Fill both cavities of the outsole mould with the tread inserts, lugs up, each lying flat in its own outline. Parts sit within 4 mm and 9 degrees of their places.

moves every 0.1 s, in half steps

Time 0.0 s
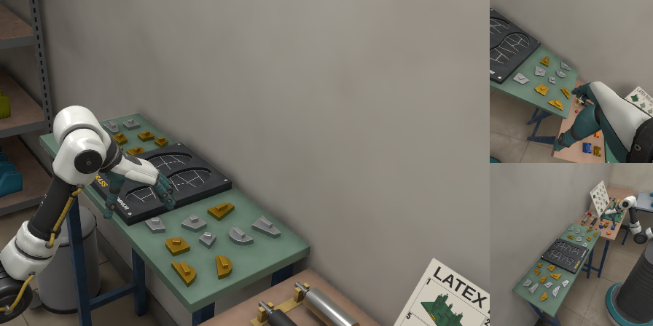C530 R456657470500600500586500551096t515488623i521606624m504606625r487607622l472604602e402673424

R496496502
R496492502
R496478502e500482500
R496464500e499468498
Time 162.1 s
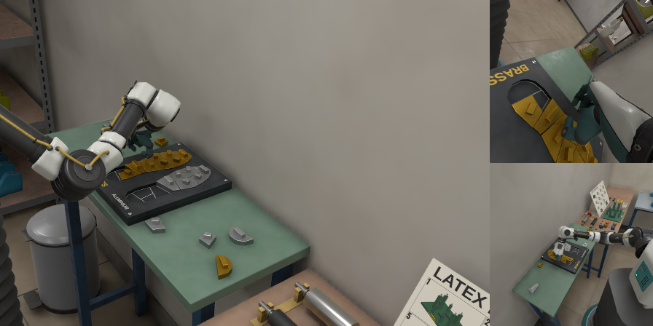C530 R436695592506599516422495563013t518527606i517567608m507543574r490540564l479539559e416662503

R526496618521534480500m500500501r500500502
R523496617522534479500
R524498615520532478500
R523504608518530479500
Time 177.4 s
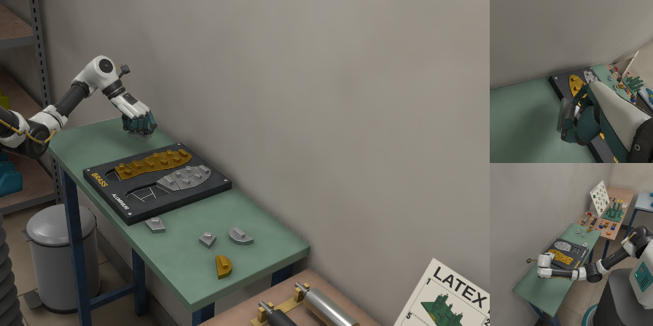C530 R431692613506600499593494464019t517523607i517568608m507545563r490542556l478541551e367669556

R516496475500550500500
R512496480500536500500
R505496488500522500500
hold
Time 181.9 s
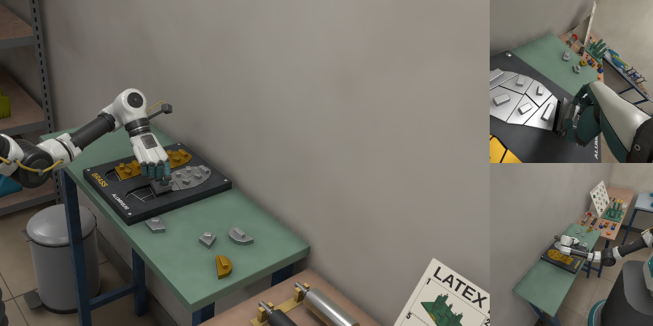C530 R454696553505600493561492421019t517523607i517568608m507545562r490542556l478541551e381667520

R497510499496500500500
R496504502
R495500503
R495500503504500500500
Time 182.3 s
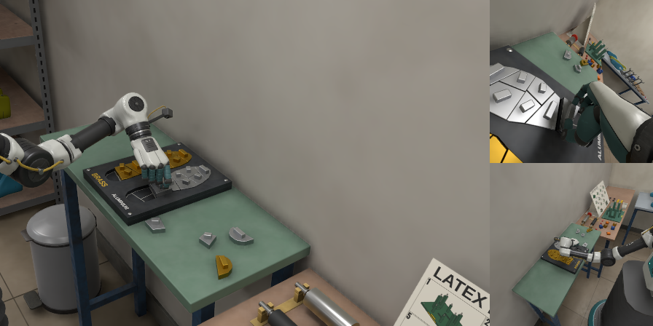C530 R454699553504599490562489422019t517523607i517568608m507545562r490542556l478541551e381666520

R497500499509500500500
R501504497510500501500
R501504497507500501500
R500504500
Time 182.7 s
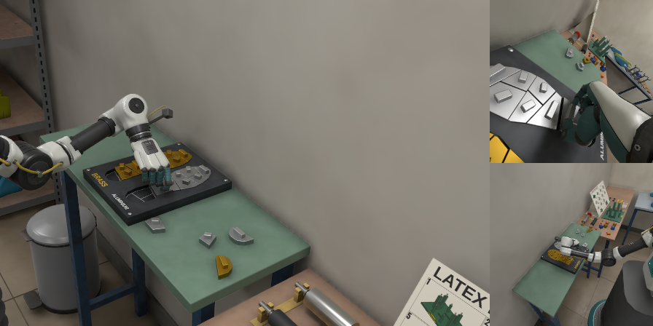C530 R454700553504600495562494421019t517523607i517568608m507545562r490542556l478541551e381667519

R500500500
R500498500
R497498499
hold
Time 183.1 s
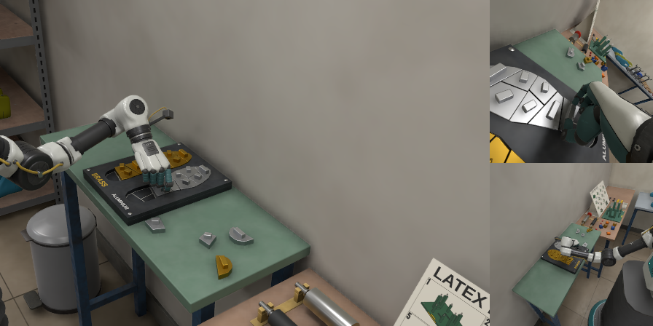C530 R454701553504600496562494421019t517523607i517568608m507545562r490542556l478541551e381667519

R497498499
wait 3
R497496499500500500500t500504498i501495498
Rt500500501i500499500
R497494499t500498500i500502500
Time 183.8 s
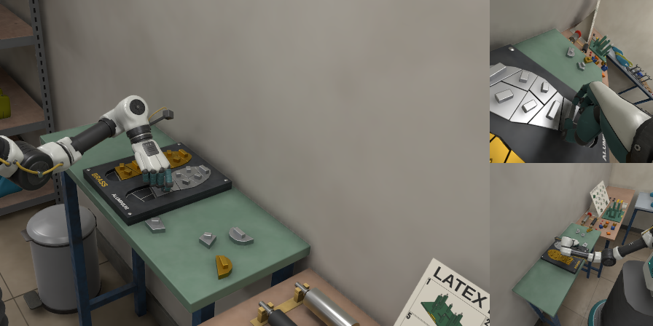C530 R454702553504600496562495421019t517523607i517568608m507545562r490542556l478541551e381667519

R497490499t499495501i499504500
R496482500t498494500i499507499m500499503r500499502l500499502
R496476500500498500500t499496499m500499506r501497503l500499504
R496474493500492500500t501500499r500499506l500499503
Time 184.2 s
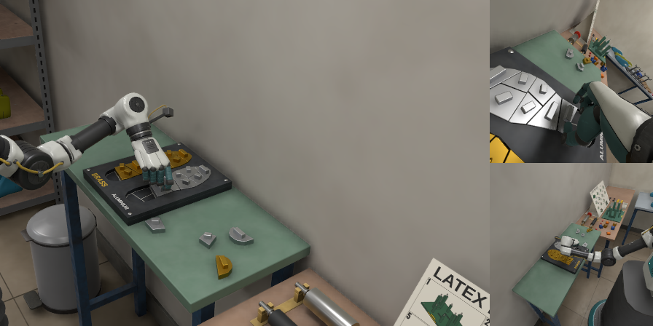C530 R454699553504600496562494422028t515517608i516575608m507544566r490541558l478540553e381667519

R498476480500484500500t501502499i500501500m500500506r500500504l501499505
R500482459500468500500i500499500m500500506r500499503
R504488441500454500500r500500502l501499504
R504492425499444498500r500501503l500500502
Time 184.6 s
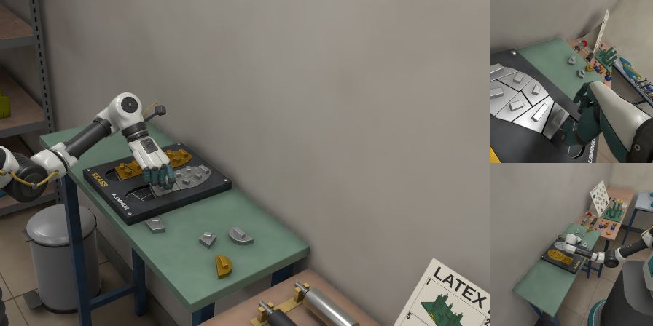C530 R455696548504600497573495432026t516519607i516575608m507544572r490540563l479539558e379674511

R505494417499436498500m500500501r500500502l500500501
R504496416499432498500r500500502
R506496419499432498500
R504502425499438498500
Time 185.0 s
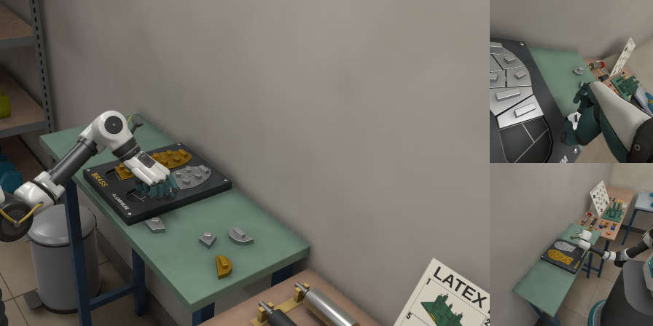C530 R456696530506600499596494475025t516519607i516575608m506544574r490540566l478539559e377684486

R503510435499446498500
R501516452500458500500
R499516469500472500500
R498514488500486500500
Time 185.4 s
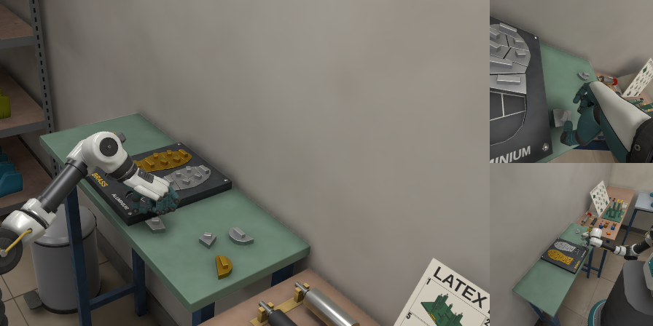C530 R457699520507600500600493504025t516519607i516575608m506544574r490540566l478539559e381684462

R498512496
R499508503
hold
R498500501
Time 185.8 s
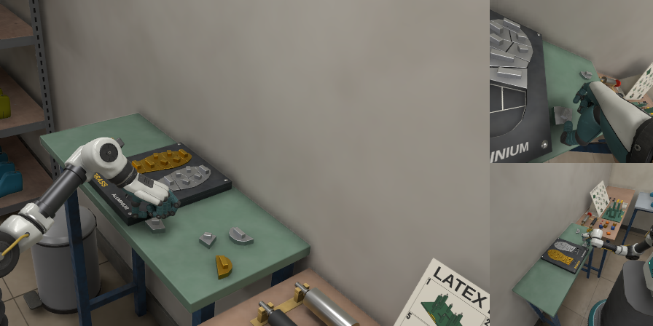C530 R457701519507600500600493507025t516519607i516575608m506544574r490540566l478539559e381684460

hold
hold
hold
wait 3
R499498503
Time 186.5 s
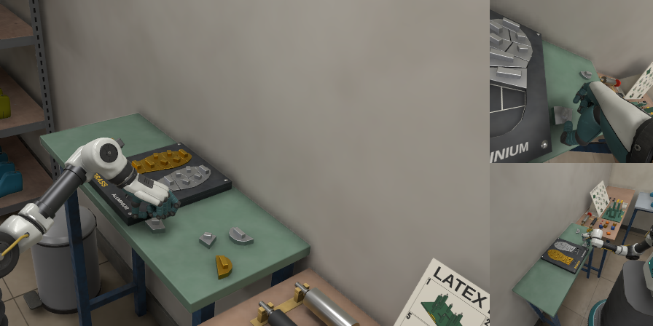C530 R457701519507600500600493506025t516519607i516575608m506544574r490540566l478539559e381684460

hold
hold
hold
R499504503t501504500i501495500
R498510505
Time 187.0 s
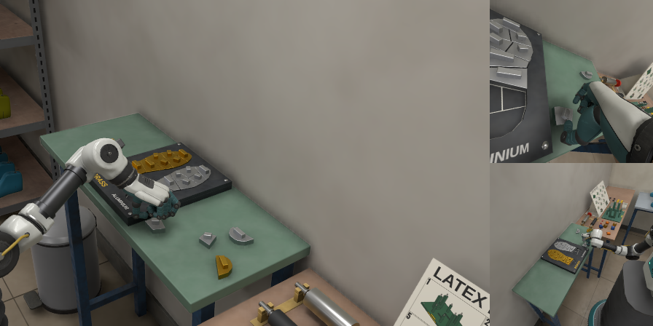C530 R457702519507600500600493507022t517521607i517572608m506544574r490540566l478539559e381684460

R497518504i500495500
R498518501t500502500i500495500
R498512501i501495500
R498504501t500503500i501495500
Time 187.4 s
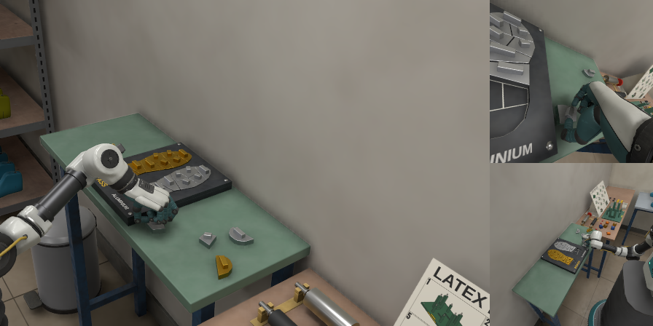C530 R457705520507600500600493506016t517524607i518566608m507544574r490540566l478539559e379685460

Rt500504500i500495500
Rt500504500i500495500
Rt500504500i500495500
Rt501504500i501495500
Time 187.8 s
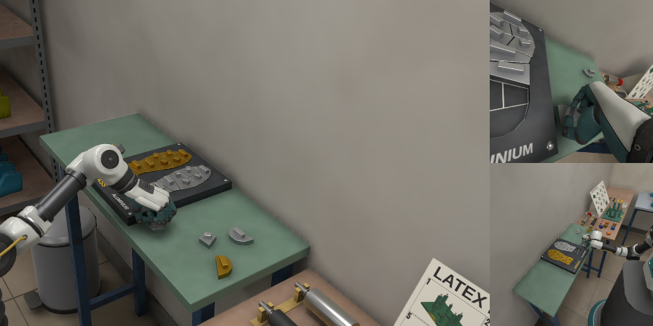C530 R457706520507600500600493506009t517529607i518560608m507544574r490540566l478539559e379685460

Rt500500499i500499500
Rt500502498i500497498m500500499r500500499
Rt500505497i501495496m500500497r500500497l501500497
R498490501t501507497i502493496
R498478501m500500497r500500497
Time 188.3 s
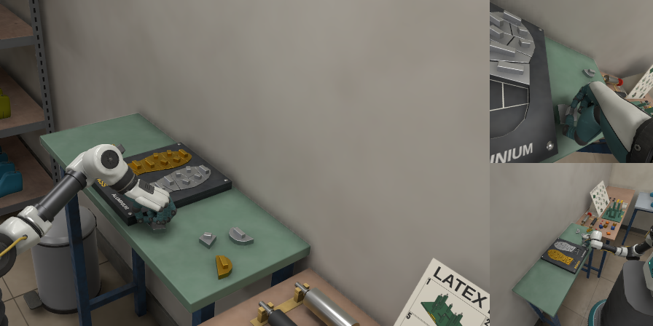C530 R457706520507600500600493506007t517530606i518560608m507544572r490540564l479539558e379685460

R499462503t500507497i501490496m500500497r500500497l501501498
R499446503m500500497l501501498
R497442504500496500500m500500497r500500497l500500498
R495450507500488500500m500500497l500500498
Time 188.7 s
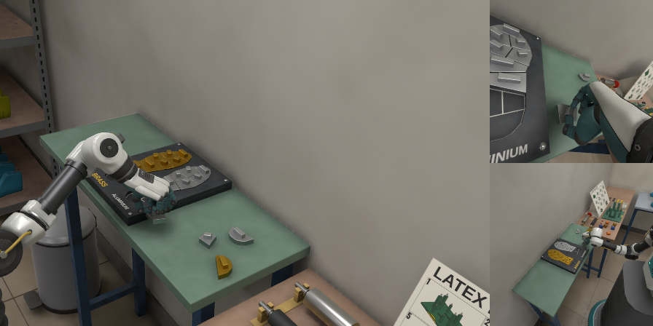C530 R457697520507600501600493507007t518530607i518560609m507544568r490540560l479540555e383683461

R492466518500476500500m500500497r500501497l500500498
R489478526500460500500
R485486535500446500500m500500497l500501498
R482492542500436500500
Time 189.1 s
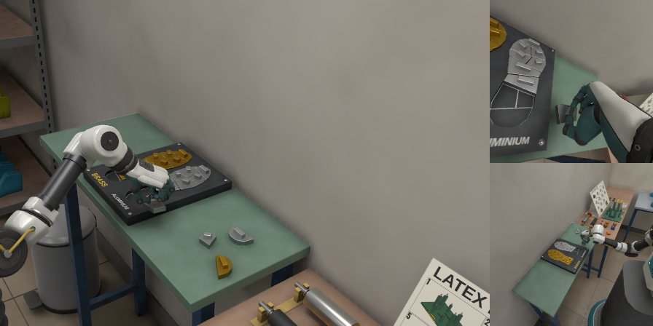C530 R456692524506600502595493531007t518530607i518560609m507544564r490541558l479540552e386681458

R480494547501432502500m500501498r499501499
R480496547501428502500
R480496547501428502500
R480496547501430502500r500501499l500501499
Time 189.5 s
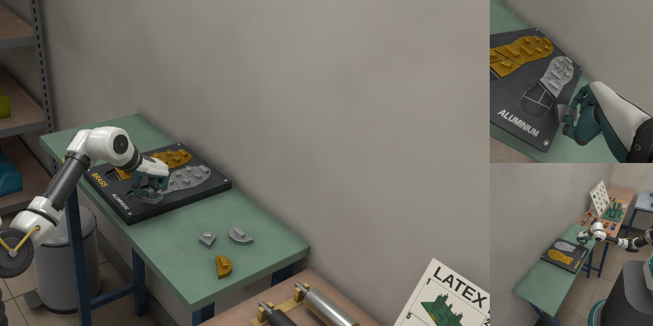C530 R452692533504600504570494571007t518530607i518560609m507545562r490542557l478541551e392677453

R479496548501430502500
R479496548501430502500
R479496548503428501500
R480496547502428499500
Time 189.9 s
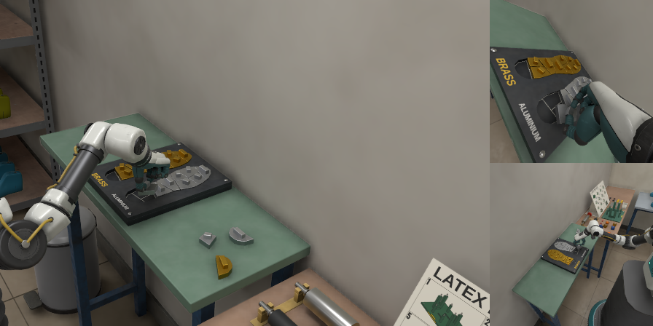C530 R448692543501600505529495595007t518530607i518560609m507545562r490542556l478542551e398674457

R479500546500432500500
R479504541501438502500
R483508535501450502500
R487512523500464500500
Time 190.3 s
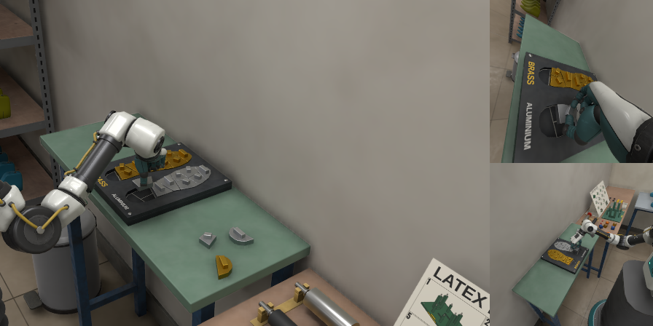C530 R445693550499600506490494599007t518530607i518560609m507545562r490542556l478542551e402673468

R492512514500480500500
R496512505500490500500
R496508500
hold
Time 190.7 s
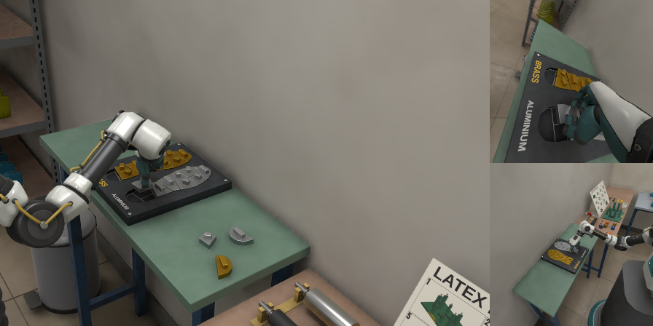C530 R444696553498600505477494597007t518530607i518560609m507545562r490542556l478542551e401673472

R497500499
hold
hold
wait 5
R496496497
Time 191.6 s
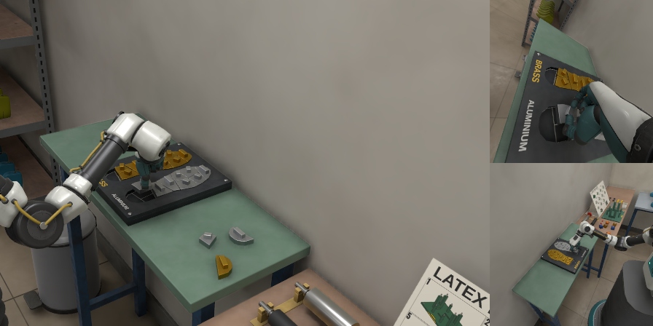C530 R444697552498600505477494597007t518530607i518560609m507545562r490542556l478542551e401673472

hold
hold
hold
R497498499499498498500
R497498499499496498500
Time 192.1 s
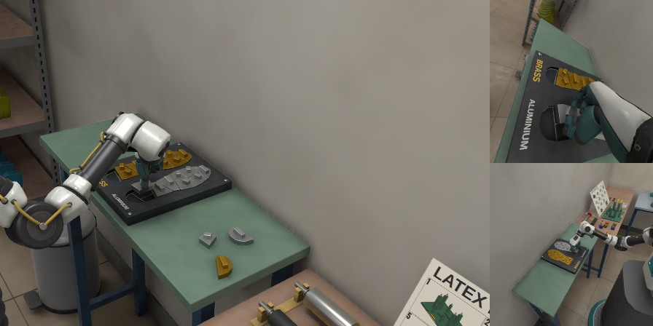C530 R444697552498600505477495597007t518530607i518560609m507545562r490542556l478542551e401673472

R498502501
R498506501
R497510499
R497510499
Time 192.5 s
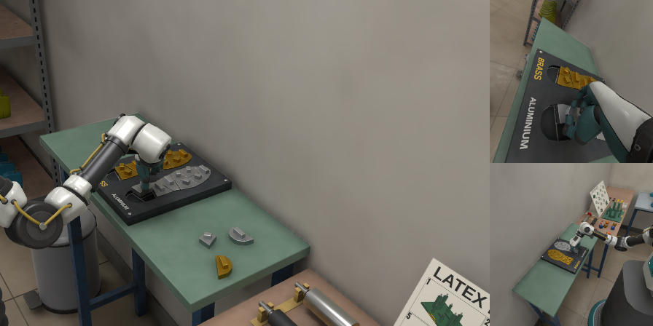C530 R444699552498600505476495597007t518530607i518560609m507545562r490542556l478542551e401674472

R496508502
R496506505
R497502506
R498500505
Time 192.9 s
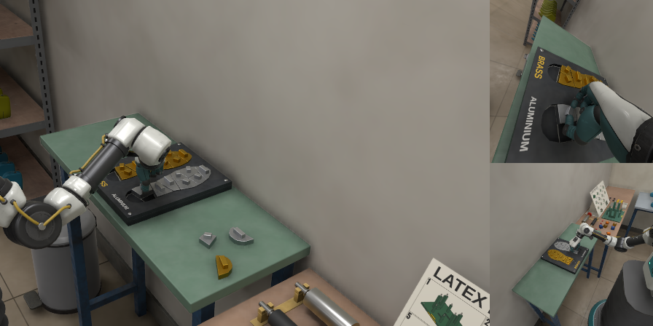C530 R444701553498600505476495597007t518530607i518560609m507545562r490542556l478542551e400674473

R497498504
R497500499
R497498499
hold
hold
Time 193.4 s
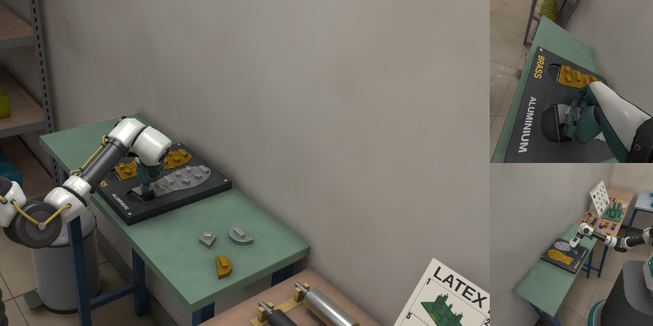C530 R444701553498600505476495597007t518531607i518560609m507545562r490542556l478542551e400674474

Rt499503498i501495497
R496496500t499500500i500499500
R497494499t500498500i500502500
R497490499t500495501i499504500
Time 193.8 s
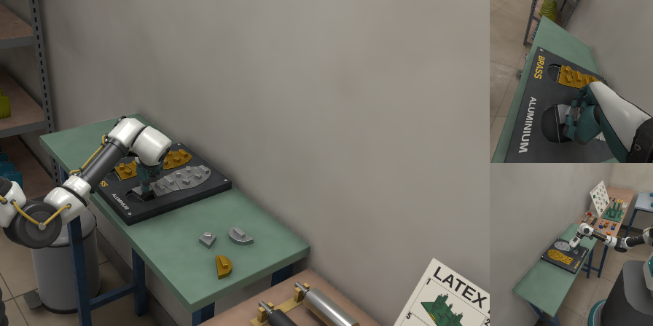C530 R444701553498600505476495597010t517529607i518562609m507545562r490542556l478542551e400674473

R499482498t500491500i499510499m500499503r500499502l500499501
R499476498t500494499m500498507r500497503l501497503
R505476493499508498500t500498499i500505499m500499508r500499506l500499504
R512478484500518496500t500501499m500500506r500499504l500499503
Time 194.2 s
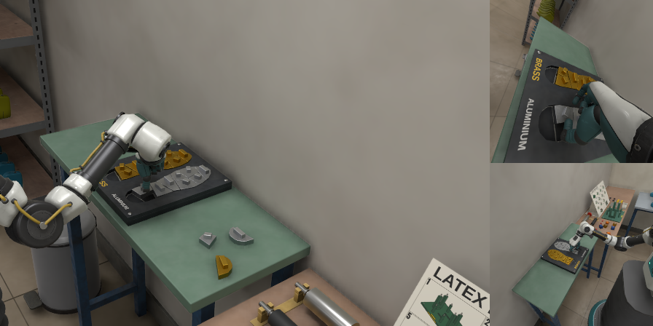C530 R445697552499600505479495598019t517523607i517571608m507543570r490540561l478540554e401673473

R526482472501532493500i500499500m500500505r500500503l501500505
R536488462502546492500r500500502
R548492451500558488500r500500502l501500504
R553494446499564487500r500500502l500500502
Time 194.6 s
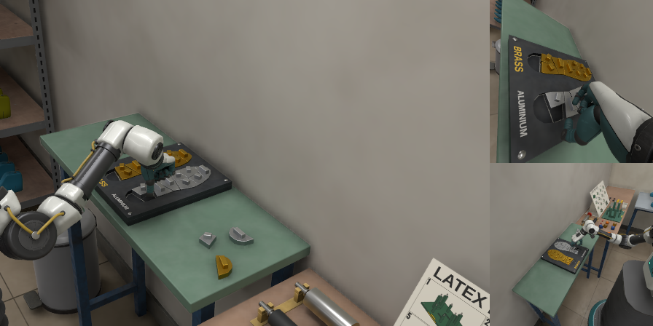C530 R452696545505600505505495600018t517523606i517570608m507543574r490540563l479539558e401673462

R554494445498568488500r500500502
R555496447498570488500r500500502
R555496447495570487500
R555498447493570488500
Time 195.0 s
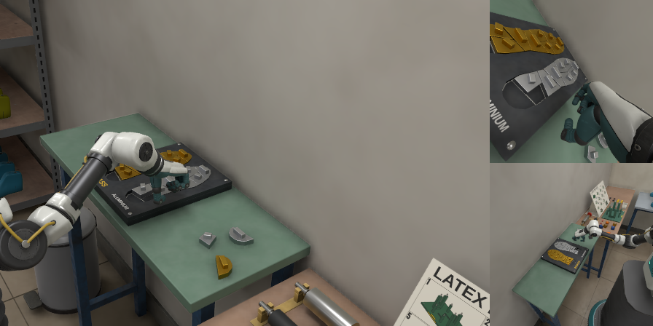C530 R465695533515599497554494584018t517524606i517570608m507543574r490540566l479539559e398673455

R555498447492570489500
R555498447490570490500
R554498445488570491500
R554498445487570493500
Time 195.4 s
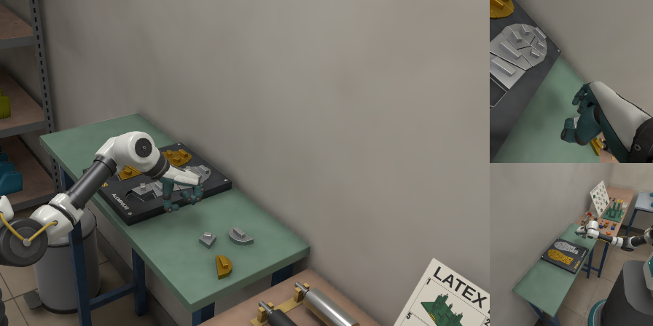C530 R475695523517597485583494555018t517523606i517570608m507543574r490540566l479539559e397676460

R555498447487570493500
R553498448486568496500
R548506451486564496500
R543512458487556498500
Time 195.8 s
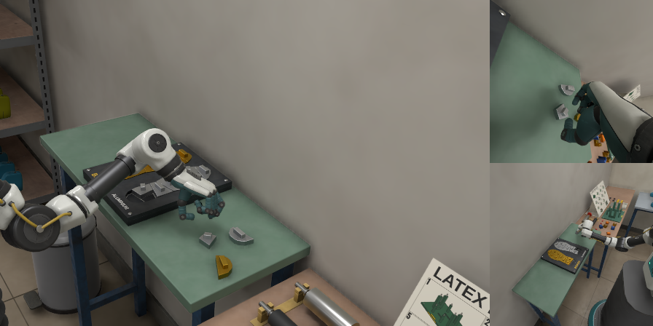C530 R486695512510595472599493513018t517523606i517570608m507543574r490540566l479539559e399674471

R531518469490542499500
R519520480494528501500
R506518490496516500500
R500512496
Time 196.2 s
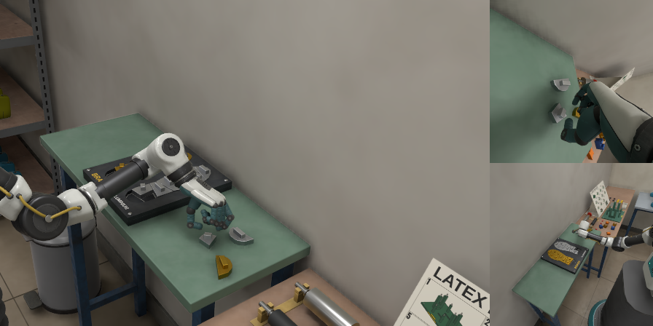C530 R491700507503594465599493491018t517523606i517570608m507543574r490540566l479539559e402672478

hold
R497502499
R497498499
hold
hold
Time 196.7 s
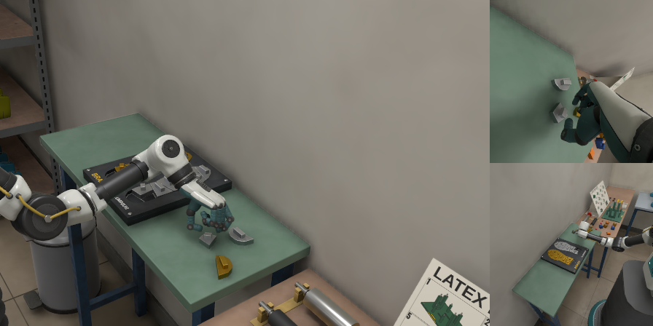C530 R491701507503594465599493491018t517523606i517570608m507543574r490540566l479539559e401672478

R496504500t500505500i500495500
R496510500
R496518502i500495500
R498518501i501495500
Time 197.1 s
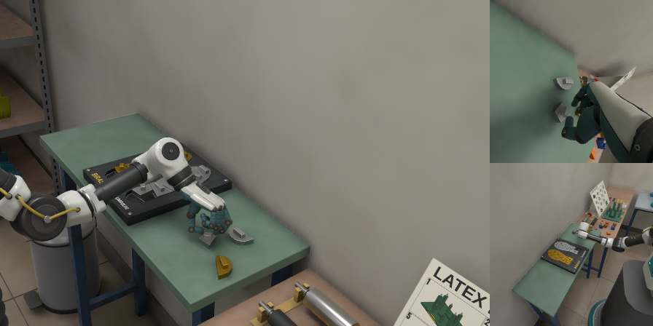C530 R491703507503594465599493491011t517528606i517565608m507543574r490540566l479539559e401673478

R498512501t500502500i500495500
Ri501495500
R497498499t500503500
Rt501501499i501497498
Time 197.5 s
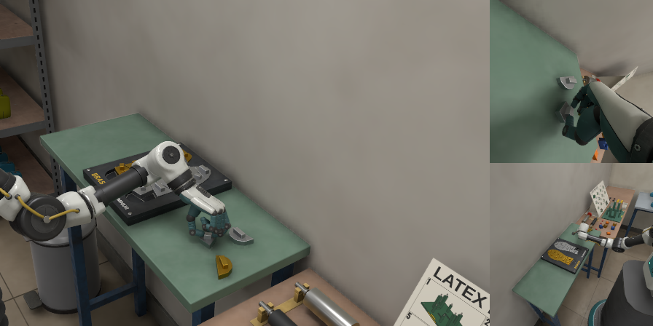C530 R491705507503594465599493491008t517529607i518561609m507543574r490540566l479539559e400673479

Rt501504498i501495497m500500498r500500498l500500498
Rt501507497i501493496m500500497r500500497
Rm500500497r500500497l501500497
R497490499t500508497i501491496m500500497r500500497
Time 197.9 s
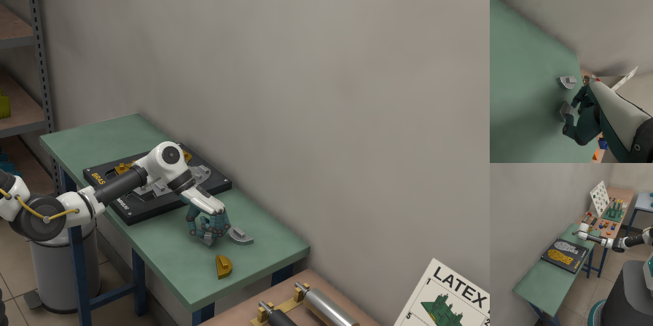C530 R491705507503594465599493491006t518531606i518561608m507543571r490540563l479539557e400673479

R497480499t501507497m500500497r500500497l501501498
R498466501m500500497r500500497l500500498
R498452501
R495450503500496500500m500500497r500501497l500500498
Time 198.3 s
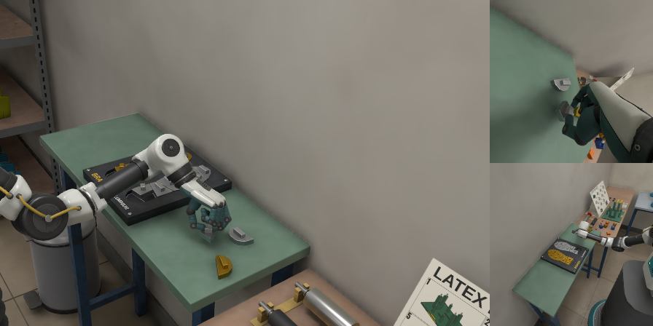C530 R491700507503594465599493491006t518531607i518561608m507543567r490540560l479540555e402672478

R491458505500488500500
R485472510500476500500m500500497r500501498l500501498
R479482516500462500500
R471490523501450502500m500501498r500501499l500501498
